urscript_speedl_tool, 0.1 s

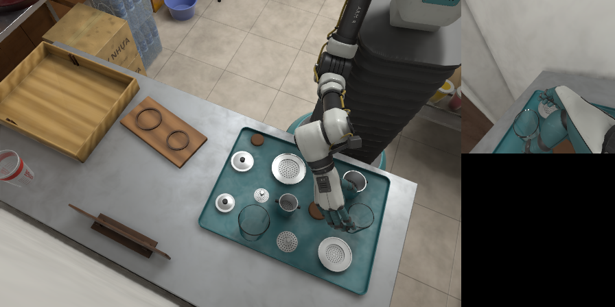R 316 814 255, 69 71 -17, -24 0 -97, 88, tips 15 -4 124, 21 98 126, 4 98 125, -12 99 122, -28 98 106. Base. Camera 943, 0 89 45, 100 0 0

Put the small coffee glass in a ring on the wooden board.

speedl(in_tool([0.000, 0.000, 0.000, 0.00, 0.00, 0.00]), a=5)
rq_move(22)
set_thumb([0.000, 0.000, 0.000])
set_index([0.000, 0.000, 0.000])
set_middle([0.000, 0.000, 0.000])
set_ring([0.000, 0.000, 0.000])
set_little([0.000, 0.000, 0.000])
set_base([0.000, 0.000, 0.00])
